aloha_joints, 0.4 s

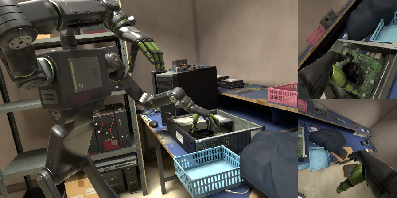R joints 113 31 -84 112 -102 93 -100, 454 -67 440, 0 0 -100, 100 0 0, 96, tips 15 -12 123, 21 106 124, 4 106 125, -13 107 122, -28 104 102. L joints 11 35 -16 106 12 -70 38, 505 314 90, 10 3 -99, -96 -25 -10, 96, tips 15 12 123, 21 -106 124, 4 -107 125, -13 -107 122, -27 -101 104. Torso joints 464. Camera 819 -624 469, -54 82 -19, 84 52 -13
[0.193, 0.603, -0.274, 1.843, 0.201, -1.221, 0.664, 1.00, 0.015, 0.012, 0.123, 0.021, -0.106, 0.124, 0.004, -0.107, 0.125, -0.013, -0.107, 0.122, -0.027, -0.101, 0.104, 1.970, 0.547, -1.465, 1.956, -1.775, 1.628, -1.750, 1.00, 0.015, -0.012, 0.123, 0.021, 0.106, 0.124, 0.004, 0.106, 0.125, -0.013, 0.107, 0.122, -0.028, 0.104, 0.102, 0.464]

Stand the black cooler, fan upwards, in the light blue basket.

[0.169, 0.585, -0.284, 1.797, 0.170, -1.158, 0.671, 1.00, 0.015, 0.012, 0.123, 0.020, -0.105, 0.124, 0.004, -0.107, 0.125, -0.013, -0.107, 0.122, -0.028, -0.104, 0.102, 1.970, 0.546, -1.465, 1.956, -1.775, 1.628, -1.750, 1.00, 0.015, -0.012, 0.123, 0.021, 0.106, 0.124, 0.004, 0.106, 0.125, -0.013, 0.107, 0.122, -0.028, 0.104, 0.102, 0.464]
